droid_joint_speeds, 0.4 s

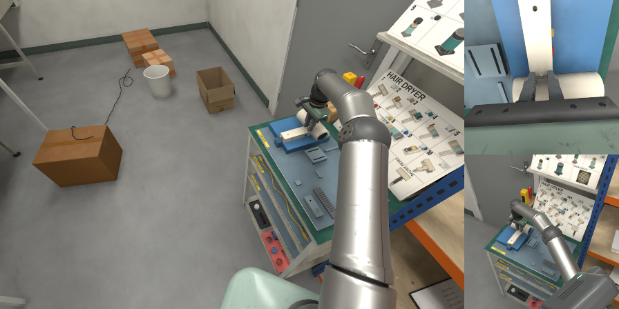R joints -3 69 21 41 -21 73 65, 746 131 895, 0 0 -100, 73 68 0, 18. Torso joints 540. Camera 2 179 1545, 58 24 -78, 38 -92 0

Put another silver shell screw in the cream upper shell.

[0.01, -0.05, 0.00, 0.05, 0.01, 0.00, 0.01, 0.79, 0.000]
